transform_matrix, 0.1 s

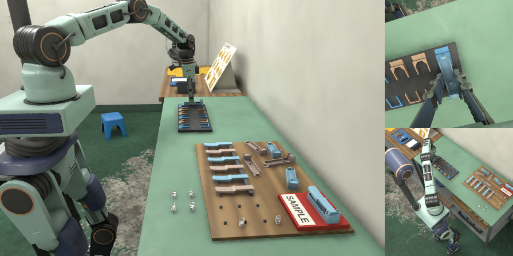R 460 540 50, 9 0 -100, 1 100 0, 25. Base. Camera 394 -793 435, 5 93 -38, 100 -5 0
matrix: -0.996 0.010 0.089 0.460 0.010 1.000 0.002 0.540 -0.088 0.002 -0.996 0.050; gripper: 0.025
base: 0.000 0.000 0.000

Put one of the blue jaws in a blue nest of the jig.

matrix: -0.996 0.010 0.087 0.461 0.010 1.000 0.002 0.540 -0.087 0.003 -0.996 0.045; gripper: 0.000
